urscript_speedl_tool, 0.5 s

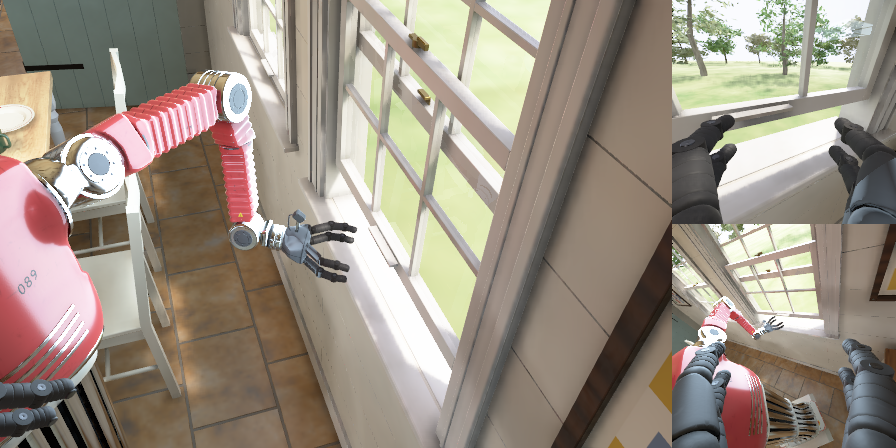R -271 410 313, 47 51 73, 69 31 -66, 126, tips 18 -74 147, 18 74 147, -18 74 147, -18 -74 147. L 51 952 985, 98 14 -15, -15 0 -99, 112, tips 18 64 147, 18 -64 147, -18 -65 146, -18 63 147. Camera 2065, 2 66 75, 100 -3 0

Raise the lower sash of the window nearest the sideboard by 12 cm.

speedl(in_tool([0.000, 0.000, 0.000, 0.00, 0.00, 0.00]), a=5) # right
rq_move(0) # right
set_thumb([0.000, 0.000, 0.000]) # right
set_index([0.000, 0.000, 0.000]) # right
set_middle([0.000, 0.000, 0.000]) # right
set_ring([0.000, 0.000, 0.000]) # right
speedl(in_tool([-0.002, 0.015, -0.061, 0.00, 0.00, 0.00]), a=5) # left
rq_move(32) # left
set_thumb([0.000, -0.002, 0.001]) # left
set_index([0.000, 0.004, -0.001]) # left
set_middle([0.000, 0.002, 0.000]) # left
set_ring([0.000, 0.000, 0.000]) # left
